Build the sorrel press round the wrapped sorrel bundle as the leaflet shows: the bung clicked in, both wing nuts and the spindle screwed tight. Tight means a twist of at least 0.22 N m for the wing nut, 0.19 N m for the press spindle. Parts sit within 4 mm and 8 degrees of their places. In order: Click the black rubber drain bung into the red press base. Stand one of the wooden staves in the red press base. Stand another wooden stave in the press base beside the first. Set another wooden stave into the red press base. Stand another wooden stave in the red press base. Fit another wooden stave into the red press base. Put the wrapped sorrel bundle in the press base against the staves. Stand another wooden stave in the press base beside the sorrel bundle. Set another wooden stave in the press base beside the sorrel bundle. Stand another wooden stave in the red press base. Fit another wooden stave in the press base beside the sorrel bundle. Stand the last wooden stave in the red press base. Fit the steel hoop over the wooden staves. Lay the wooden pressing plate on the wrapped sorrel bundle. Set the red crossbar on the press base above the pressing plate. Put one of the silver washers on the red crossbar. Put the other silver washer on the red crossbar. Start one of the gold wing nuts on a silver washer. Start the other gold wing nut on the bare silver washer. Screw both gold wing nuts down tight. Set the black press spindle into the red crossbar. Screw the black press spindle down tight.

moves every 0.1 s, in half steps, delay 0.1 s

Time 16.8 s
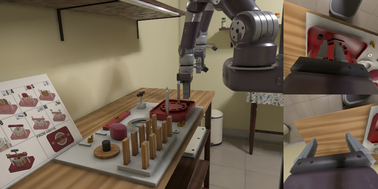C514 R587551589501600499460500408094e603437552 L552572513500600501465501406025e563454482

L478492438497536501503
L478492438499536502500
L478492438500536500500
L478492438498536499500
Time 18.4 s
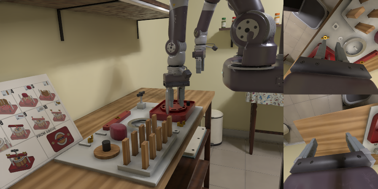C514 R587551589501600499460500408094e603437552 L533566462500600500400500490031e545440453

L476492437499536502500
L479494436497536501500
L479496436497536501500
L479498441499534502500
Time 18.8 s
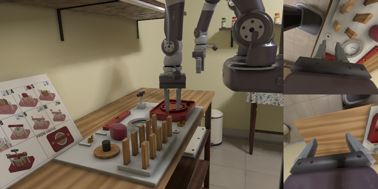C514 R587551589501600499460500408094e603437552 L527564447500600500402500522031e540439441

L481500448500530500500
L486502460498524499500
L490504472499516502500
L494502485499508502500
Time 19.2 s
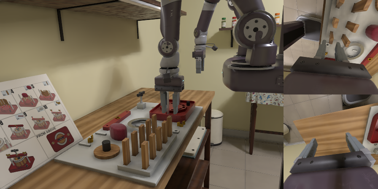C514 R587551589501600499460500408094e603437552 L524565439500600500408500538031e537439435

L498500493
hold
hold
hold
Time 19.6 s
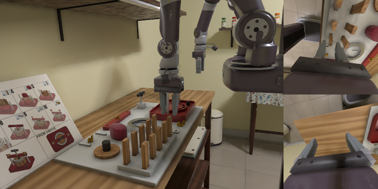C514 R587551589501600499460500408094e603437552 L524565438500600500409500540031e536439434

hold
hold
L501514498
L503528499500498500500
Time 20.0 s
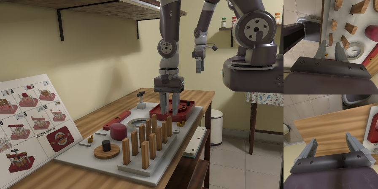C514 R587551589501600500460500408094e603437552 L524565438500600500409500540031e536439434

L503530499
Re499500502 L503526497e489526503
L501516496e496518501
L503506497e500508500
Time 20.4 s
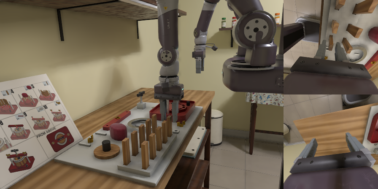C514 R587551589501600500460500408094e603437552 L524572438500600500408500539031e532445435

Re500502500 L501502498e503504499
hold
hold
L503498499500500500469
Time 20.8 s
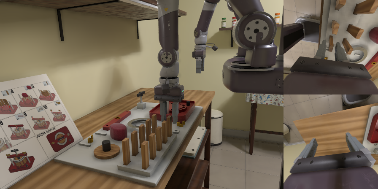C514 R587551589501600499460500408094e603437552 L524573438500600500408500540031e533446435

hold
hold
hold
L501496498
L501478498e508480496
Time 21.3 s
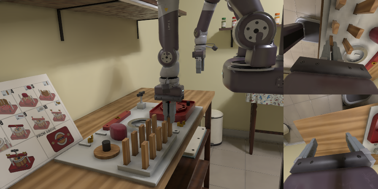C514 R587551589501600500460500408094e603437552 L524572438500600500408500540011e533446435

Re499496504 L502458501e516462497
L506456515500506500500e528462505
L512464533500516500500
L517464558500524500500
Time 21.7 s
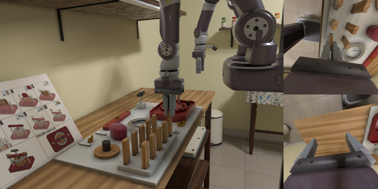C514 R587551589501600499460500408094e602437552 L524566440500600500409500541011e537440435

L519464576501532498500
L522464587501536498500
L523466590503536499500
L523466590503538499500
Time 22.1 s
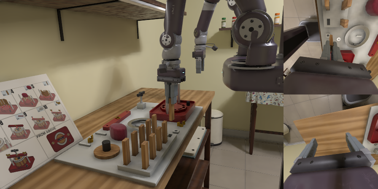C514 R587551589501600500460500408094e602437552 L528558455499600499420500560011e546434444

L521464589503538499500
L521466589503538499500
L521470589503538497500
L519476590503538499500
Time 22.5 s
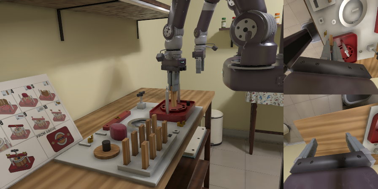C514 R587551589501600500460500408094e602437552 L532551474499600499440500580011e555432451

L519486590503538499500
L517500590503538499500
L515512589503536499500
L513520588503536499500
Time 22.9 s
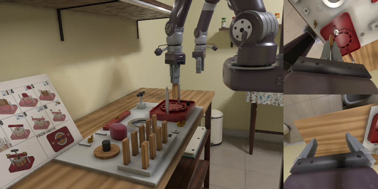C514 R587551589501600500460500408094e602437552 L536548494500600499466501594011e558434460

L509522589503538499500
L505524588502538501500
L502524585502536501500
L500526571504530499500
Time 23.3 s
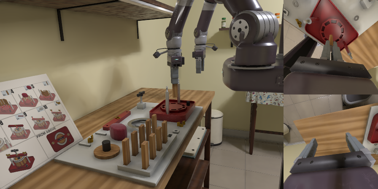C514 R587551589501600500460500408094e602437552 L538553513500600498493502600011e558444472

L498528552504522499500
L497528528504512501500
L499528508502504501500
L500520500
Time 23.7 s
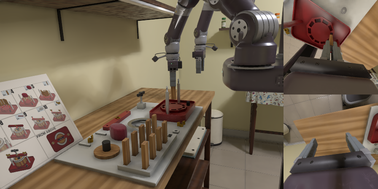C514 R587551589501600500460500408094e602437552 L537559526500600500510500600011e557453480

hold
hold
L501500496
hold
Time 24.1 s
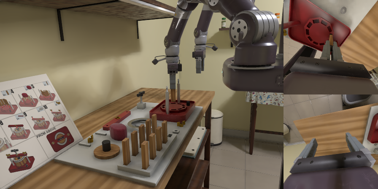C514 R587551589501600499460500408094e602437552 L537562526500600500510500600011e557454481

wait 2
L501500498
L501504496
L503508497499502502500
L503510497
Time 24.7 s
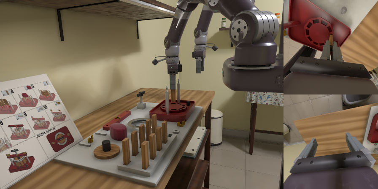C514 R587551589501600499460500408094e602437552 L537563526500600500510500599011e557455482

L501508498500500500500
L501508498
L501508498
L501508496
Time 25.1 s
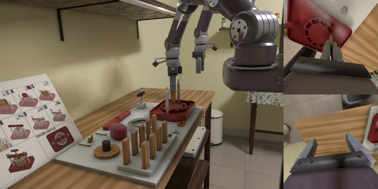C514 R587551589501600499460500408094e602437552 L537565526500600499511501599011e556457482

L501508496
L501510496
L501510496
L501508496
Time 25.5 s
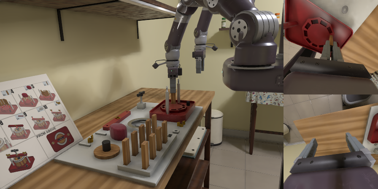C514 R587551589501600499460500408094e602437552 L537567526500600500511500599011e556458483

L501508496
L501512496
L501516496
L501498498
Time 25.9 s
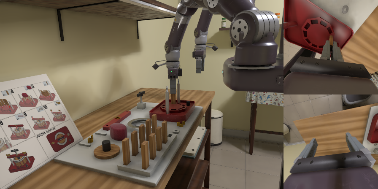C514 R587551588501600500460500408094e602437552 L537568526500600500511500599011e556459483

hold
hold
hold
hold
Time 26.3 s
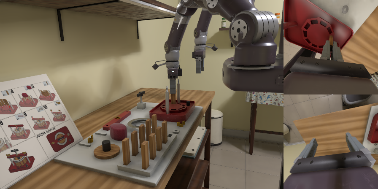C514 R587551589501600499460500408094e602437552 L537568526500600499511501599011e556459483

hold
L501500496500500500511
hold
hold
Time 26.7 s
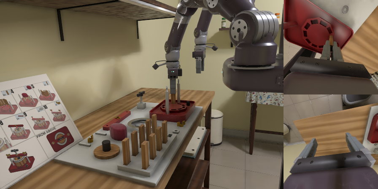C514 R587551589501600499460500408094e602437552 L537568526500600500511500599016e556458483

hold
L501484498
L501462498
L499450489500496500500
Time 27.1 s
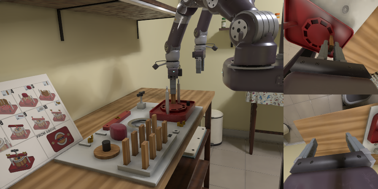C514 R587551589501600499460500408094e602437552 L537567526500600500511500599022e556458483

L495452475500490500500
L487456456500482500500
L479456434500472500500
L474456420498466499503
